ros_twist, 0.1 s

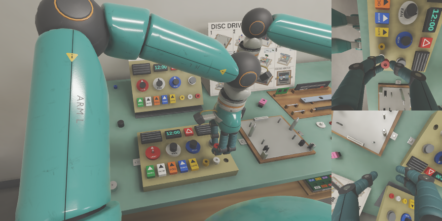R 521 -175 927, 0 -1 -100, -50 86 0, 40, tips 0 -29 145, 12 28 146, -12 28 146. L 369 -59 892, 0 1 -100, 100 -1 0, 9, tips 0 13 145, 12 -13 147, -12 -13 146. Base. Camera 69 153 1319, 73 -16 -67, -20 -98 1

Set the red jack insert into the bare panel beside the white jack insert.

right_twist: {linear: {x: 0.000, y: 0.000, z: 0.000}, angular: {x: 0.00, y: 0.00, z: 0.00}}
right_gripper: {position: 0.040}
right_thumb: {thumb_x: 0.000, thumb_y: 0.000, thumb_z: 0.000}
right_index: {index_x: 0.000, index_y: 0.000, index_z: 0.000}
right_middle: {middle_x: 0.000, middle_y: 0.000, middle_z: 0.000}
left_twist: {linear: {x: -0.031, y: -0.066, z: -0.114}, angular: {x: 0.00, y: 0.00, z: 0.00}}
left_gripper: {position: 0.000}
left_thumb: {thumb_x: 0.000, thumb_y: 0.000, thumb_z: 0.000}
left_index: {index_x: 0.000, index_y: 0.000, index_z: 0.000}
left_middle: {middle_x: 0.000, middle_y: 0.000, middle_z: 0.000}
cmd_vel: {linear: {x: 0.000, y: 0.000}, angular: {z: 0.00}}
